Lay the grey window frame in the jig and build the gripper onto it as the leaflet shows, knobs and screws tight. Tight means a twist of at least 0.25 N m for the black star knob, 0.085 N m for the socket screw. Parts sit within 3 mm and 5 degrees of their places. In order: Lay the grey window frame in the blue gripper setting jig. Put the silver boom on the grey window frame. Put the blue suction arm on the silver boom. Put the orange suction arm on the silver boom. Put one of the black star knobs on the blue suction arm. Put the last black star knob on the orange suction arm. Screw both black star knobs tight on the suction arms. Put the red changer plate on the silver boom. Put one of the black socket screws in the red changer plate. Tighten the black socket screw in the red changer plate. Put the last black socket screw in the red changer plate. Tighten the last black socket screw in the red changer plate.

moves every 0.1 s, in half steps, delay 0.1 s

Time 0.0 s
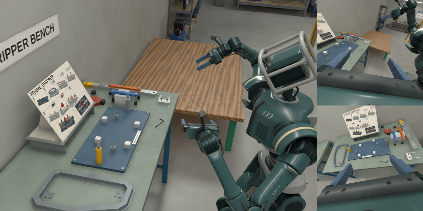C531 R558660625418557503509509599110e654668662 L545676513493523597600504506110e589721434

hold
R500494500 L500494500
R500480500e498482499 L500480500e500482500
R500466500e502464501 L500466500e500464500
R500458500e502456501 L500458500e500458500
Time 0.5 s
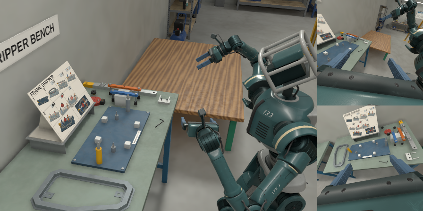C531 R558655625418557503509508599110e654664662 L545670513493523597600504506110e589717434

R500462500e502460501 L500462500e502460501
R500472500e504468499 L500472500e504470501
hold
hold
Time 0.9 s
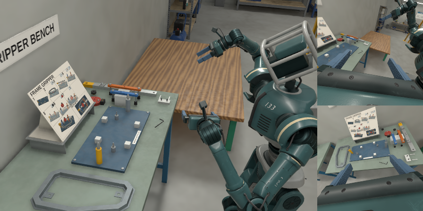C531 R558650625418557503510508599110e654657661 L546666513493523597600504506110e590710434

hold
hold
hold
B501500501
B507500506
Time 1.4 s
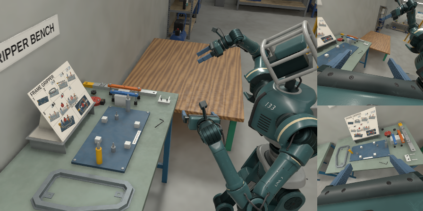C531 R558650625418557503509508599110e654658662 L546666513493523597600504506110e589711434

B517499514
B530499523
B541499532
B549499539
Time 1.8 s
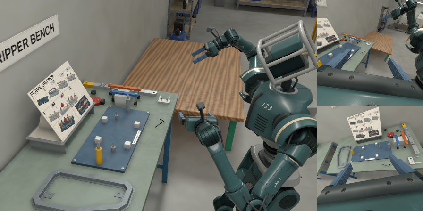C531 R540650618418557497503509600110e633658661 L535665506487523596599504513110e584711430

B556499544
B561499548
B564499551
B564499551
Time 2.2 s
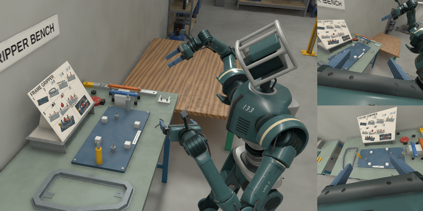C531 R507650602419557487490509599110e588657656 L516666490475523594597504525110e573711419

B562500550
B558500547
B553499542
B545499536
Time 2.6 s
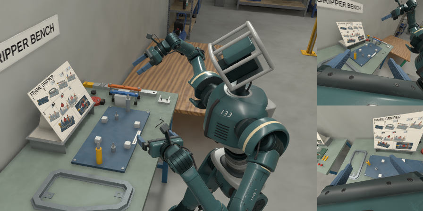C531 R471650578422558475476508597110e545657643 L497666468461523589592504539110e564711407

B535499528
B524499519
B512499510
hold
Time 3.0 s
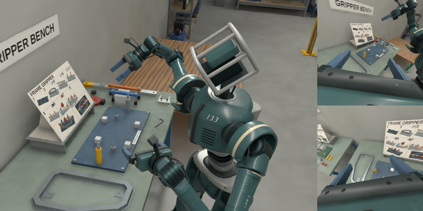C531 R453650563424558469468508594110e526657636 L488666456454523586589504546110e561711402

hold
hold
hold
hold
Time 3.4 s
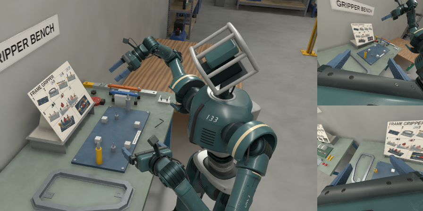C531 R454650563424557469468508594110e527657636 L489666456454523586589504546110e561711402

R494504498501496498500 L495508503498496499500
R490508497501490496495 L488518505495492496490
R479518492505482491500 L477536508490484493500
R472524488508474488494 L467550511486476490484
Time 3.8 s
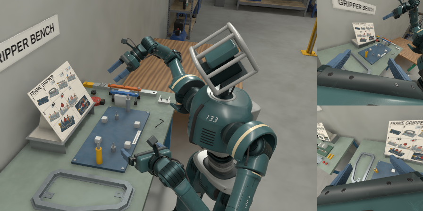C531 R452651563427559466463508593105e525658636 L486669457451526583586504550104e562711402

R473532484508470488500 L463560512485474487500
R480536482508468488496 L463562512483472487492
R490538478510468486500 L463562512484472485500
R496540478510468486495 L463564512486472485492
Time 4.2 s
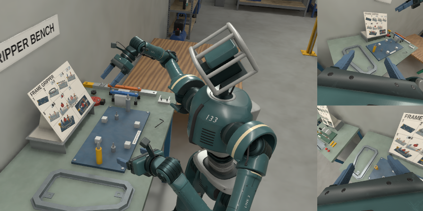C531 R447658559443569455443507582097e517658635 L478682460439541567575503566084e562711402

R494542477512468489500 L463566514486470483500
R492542479512468489496 L463566514486470483491
R487542481514468489500 L463564512487472481500e469510526
R484542485514468489496 L466566511489472480492
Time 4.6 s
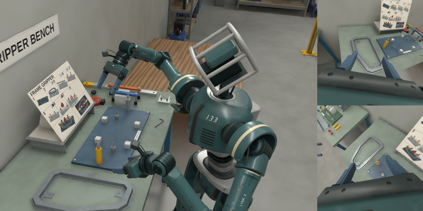C531 R445668554462577449425507566088e508660632 L470697463432555548559502581067e556712406

R482542484513468491500 L465568513489470480500
R484542485514468494495 L465568513489470480492
R483542487516468494500 L467566513491472481500
R481542486516468494496 L469568514493472481495
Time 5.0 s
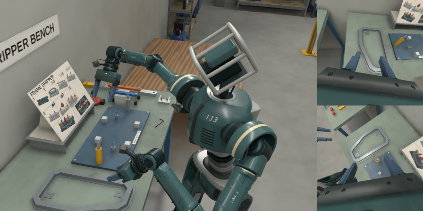C531 R441677551480585451412506546079e497663626 L462712466433569528540501592051e549714414

R481542486516468494500 L469570514494472479500
R481542486516468496496 L469570514496472478500
R481544488516468496500 L469570514496472478500
R481544488517470499495 L469570514497472480500e464496544
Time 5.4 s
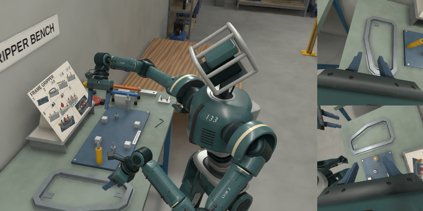C531 R437686548495591459403505523071e486668619 L455728469441580511520500598046e541715424

R481542488516470501500 L470570516497472480500e461482532
R481542488516468501496 L472570517500472479500e456470529
R479542487516468501500 L473568515502474480500e459468527
R479544487516468503496 L476564512501478482500e465476533
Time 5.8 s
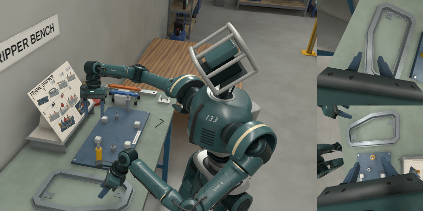C531 R433696545504595470400504500062e478673610 L449743473454589499498500600046e532710432

R478544489516468503500 L483552508501484490500e478484525
R479540492515470505500 L492538506502492494500e488488511
R488524492510482503500 L498520501e493492502
R497506497504494501500 L500508500500500500500
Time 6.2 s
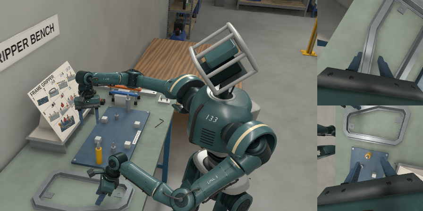C531 R428705543508598484403504477058e473675603 L446754474462592495488500599046e529707435

R500498500
hold
hold
hold
R489520495506486502495 L500504500
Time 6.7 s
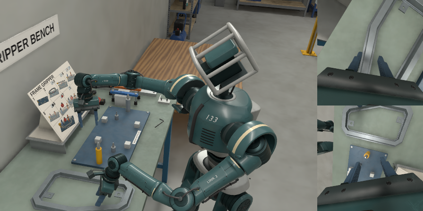C531 R428705543508598484403504477058e473675603 L446754474461592495488500599046e529707435

R480538490513472506491 L500508500
R474546488515468506500
R474544488514468508497
R474544488514468510500
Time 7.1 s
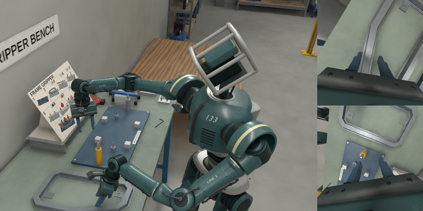C531 R423713541506600494409503459046e469678597 L446756474461592495488500599046e529707435

R474544488514468510500
R474544488514468510500
R475544486513468512500
R473546486511468514500
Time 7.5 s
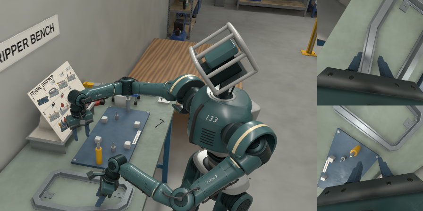C531 R418723538499600505422502438046e467680591 L446755474461592495488500599046e529707435

R473544486511468514500
R473544486511468514500
R473544486509468513500
R471546485508468515500
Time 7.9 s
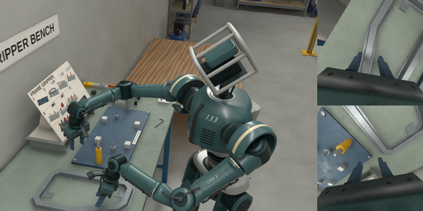C531 R411733535487598512439502420046e466683587 L446755474461592495488500599046e529707435

R472546483506466516500
R472546483506468516500
R473544484506468516500
R475544484504470514500
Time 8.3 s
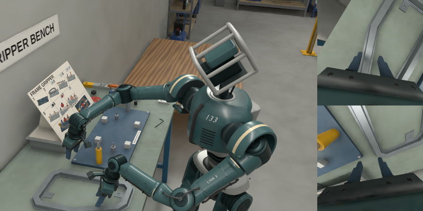C531 R404744531470595512464501407046e466687584 L446755474461592495488500599046e529707435

R477542485502474513500
R483538489501482511500
R491534495501490504500
R496524499499496502500
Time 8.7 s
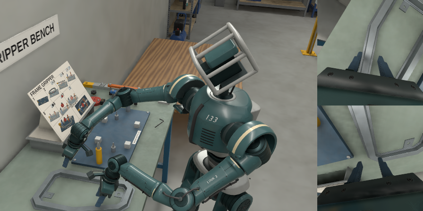C531 R400753529463592509478501402046e466690583 L446755474461592495488500599046e529707435

R501514498
hold
R500502500
hold
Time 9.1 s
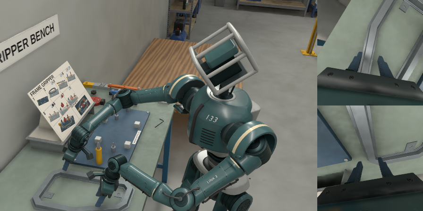C531 R400755529462592508478500402046e467691583 L446755474461592495488500599046e529707435

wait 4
R502500501
hold
hold
hold
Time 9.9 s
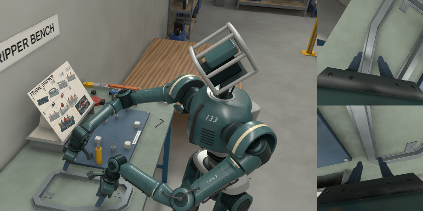C531 R401755529462592508478500402046e467691583 L446755474461592495488500599046e529707435

R498502499 L500504500
R497506497 L498510499
R495516496 L495518496
R491526495500500500493 L491526495500498500493
R488532497 L490534497
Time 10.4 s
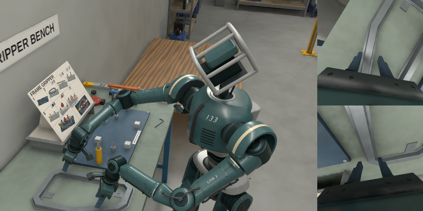C531 R400757529462592508478500402046e466692581 L445758473461592495488500599046e529708436

R490534499500500500491 L490538497500500500495
R491532502 L490534497
R495528503 L492528500
R498518501 L496520501
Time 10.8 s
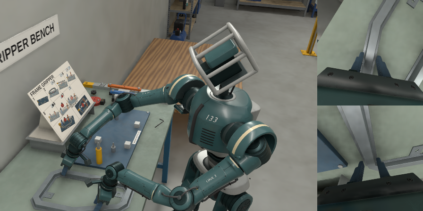C531 R397765528462592508478500402037e467695578 L443766473461592495487500599037e529709440

R498510499 L500512500
hold
hold
hold
